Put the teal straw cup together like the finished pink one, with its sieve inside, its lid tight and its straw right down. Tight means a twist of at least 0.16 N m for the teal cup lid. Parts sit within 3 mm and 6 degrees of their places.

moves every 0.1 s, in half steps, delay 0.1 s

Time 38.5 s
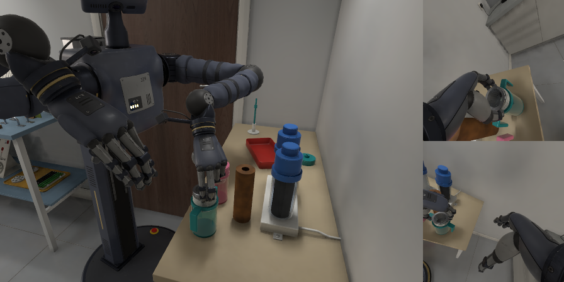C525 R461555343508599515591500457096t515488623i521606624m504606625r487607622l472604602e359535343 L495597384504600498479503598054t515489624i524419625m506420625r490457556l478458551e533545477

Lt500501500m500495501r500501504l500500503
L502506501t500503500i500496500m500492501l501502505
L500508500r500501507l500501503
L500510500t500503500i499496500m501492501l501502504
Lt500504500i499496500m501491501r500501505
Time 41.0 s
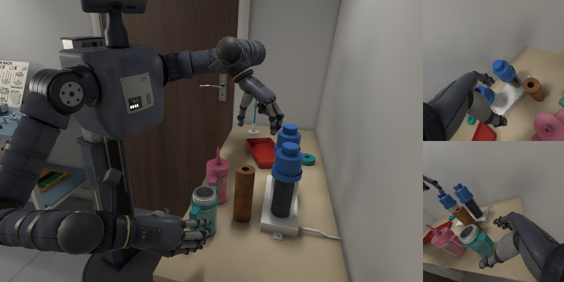C525 R485605365534545583593500462093t515493624i521601626m504601625r488602622l472601604e375604365 L533565421502600501414501550086t515504624i523402626m507403626r490459566l478461559e539528507

R515534514516500493500 L578480572500454500500
R506516506 L578506572500456500500
R502504501501500498500 L575532568500458500500e499514547
L571552563500462500500
L566564560500464500500
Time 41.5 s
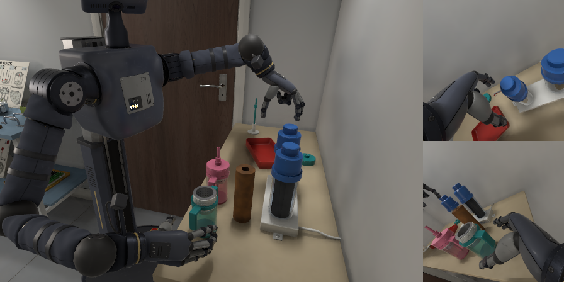C525 R488611368536534587593499462094t515492624i521601626m504601625r488602622l472601604e379610372 L554566440501600500401501511086t515504624i523402626m507403626r490459566l478461559e538529521

L565570559500466500500
L565568559500466500500
L565568559500466500500e497528524
L565568559501466498500e496524526
L565566559501466498500e497522517
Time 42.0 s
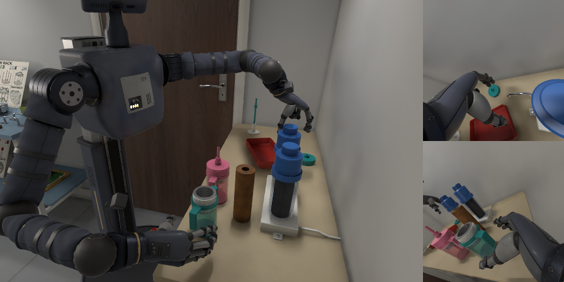C525 R488611368536534587593500462094t515492624i521601626m504601625r488602622l472601604e379610373 L574587458500600501403500475086t515504624i523402626m507403626r490459566l478461559e538539532

L565566559500466500500
L565566559500468500500
L565566559498468499500
L559560556498470499500
L552552549501474498500
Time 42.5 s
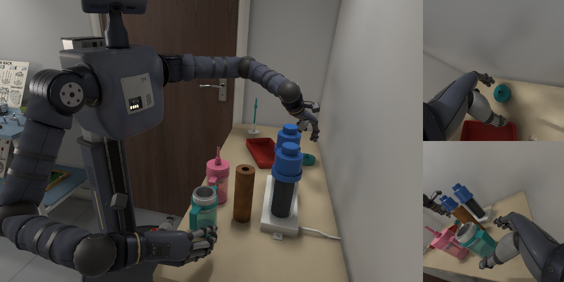C525 R488611368536534587593500462094t515492624i521601626m504601625r488602622l472601604e379611372 L590604473500600500414500448086t515504624i523402626m507403626r490459566l478461559e537545534

L538538533501480498500
L524524522500488500500
L511512512
L502502504499498497500
hold
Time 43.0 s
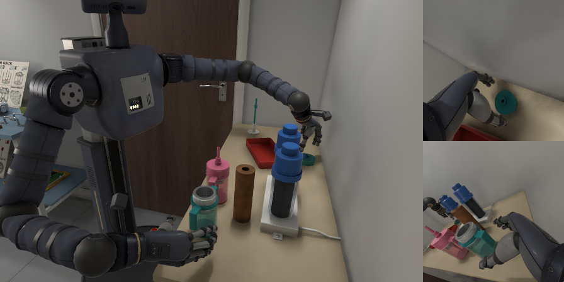C525 R488611368536534587593500462094t515492624i521601626m504601625r488602622l472601604e379611372 L598612480500600500422500438086t515504624i523402626m507403626r490459566l478461559e537550533

L498500499500500500500
L500504500
L501526498e500500496
L498548499e502512489
L498550499
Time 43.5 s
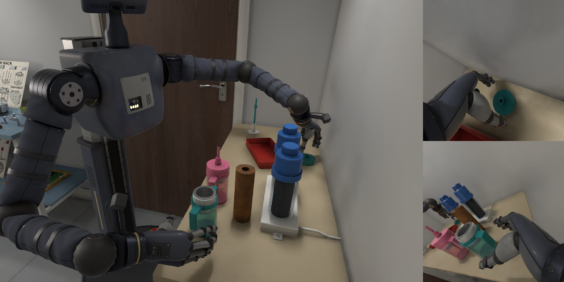C525 R488611368536534587593500462094t515492624i521601626m504601625r488602622l472601604e379611372 L598615480500600500422500438086t515504624i523402626m507403626r490459566l478461559e537550533

L498544499t500496500i500503500m499503500
L500532500t500495500i500504500m499504500
L500524500t500495500i500504500
L500514500t500495500i500504500m500504500
Lt500495500i500504500m500504500
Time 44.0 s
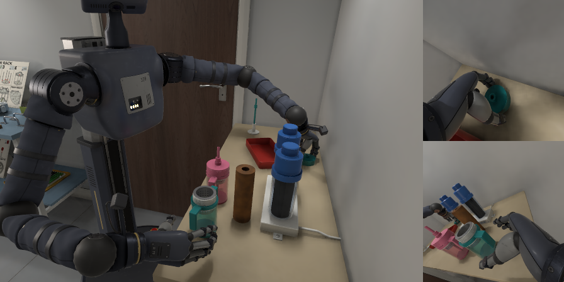C525 R488611368536534587593500462094t515492624i521601626m504601625r488602622l472601604e379611372 L597625480500600500422500438076t515498624i523407626m506407626r490459566l478461559e537555531

Lt500495500i500504500m500504500
Lt500495500i500504500m500505500
Lt500495500i500504500m500505500
Lt500496500i500504500m500505500
Lt500501500i500499500m500499500
Lt500494500i500502500m500503499
L498494499t501486500i500505500m500506499r500500497l501500497
